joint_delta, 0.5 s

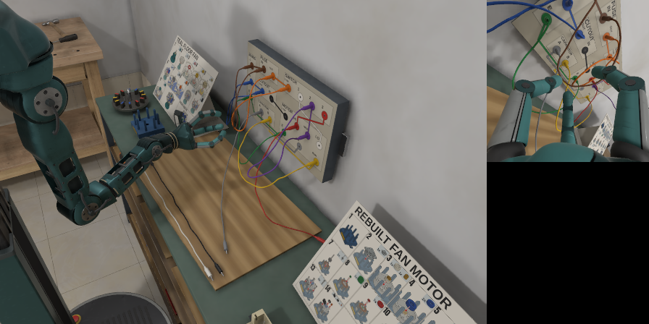R joints -26 -4 108 -13 -25 74, 568 124 1048, 96 -24 17, -29 -83 48, 45, tips 0 -20 152, 44 26 152, -19 11 153. Torso joints 724. Base. Camera 121 -834 1766, 38 67 -63, 88 -48 2

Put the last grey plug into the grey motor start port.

R461443535395509605499t500500500i500500500m500501500 B500500500
